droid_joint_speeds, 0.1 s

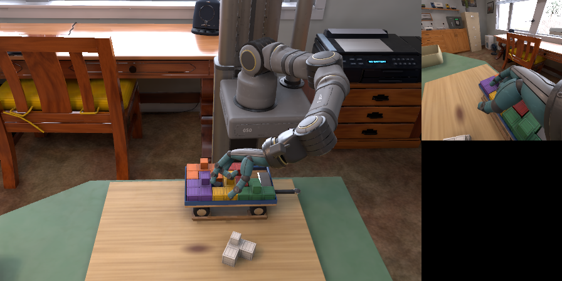R joints -36 77 -82 65 21 76 140, 570 -170 981, 40 -57 -72, -82 -57 -1, 28, tips 12 11 104, 13 68 105, 5 36 62. Torso joints 530. Camera 1154 -256 1519, -81 8 -58, 8 100 2

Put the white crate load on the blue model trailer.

[-0.11, 0.03, 0.15, 0.17, 0.03, -0.97, -0.39, 0.65, 0.000, 0.000, 0.000, 0.000, 0.000, 0.000, 0.000, 0.000, 0.000, 0.000]
